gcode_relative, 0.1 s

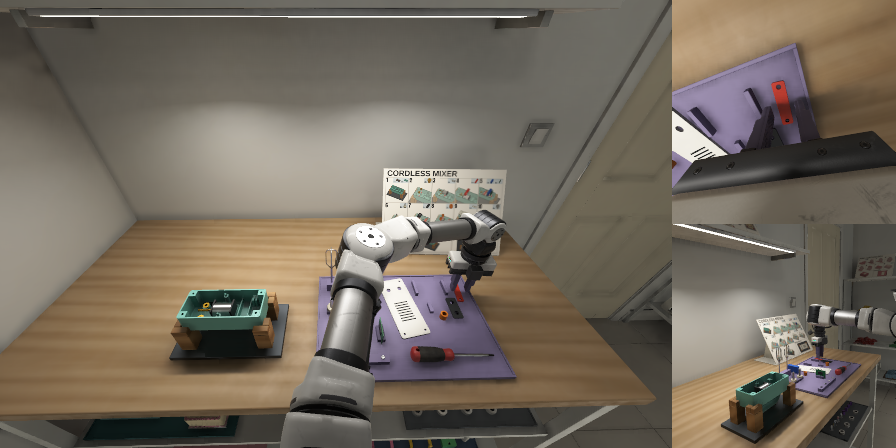R 647 -498 36, -1 0 -100, -32 -95 0, 30. Base. Camera 254 -21 638, 78 -19 -60, -24 -97 0

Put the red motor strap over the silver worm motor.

G91 G1 X0.4 Y0.1 Z-4.1
